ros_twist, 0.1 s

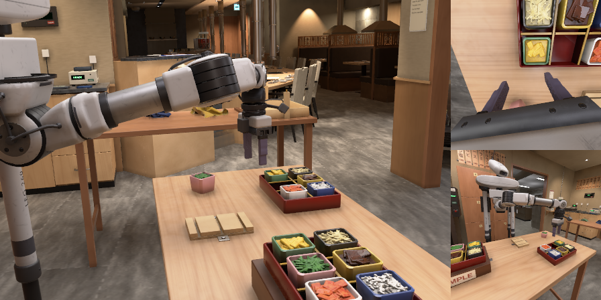R 683 387 93, 1 0 -100, 43 -90 1, 75. Base. Camera 631 -796 405, -3 97 -24, 100 2 -3

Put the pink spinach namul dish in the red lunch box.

twist: {linear: {x: -0.217, y: -0.009, z: -0.001}, angular: {x: 0.00, y: -0.04, z: 0.38}}
gripper: {position: 0.075}
cmd_vel: {linear: {x: 0.000, y: 0.000}, angular: {z: 0.00}}
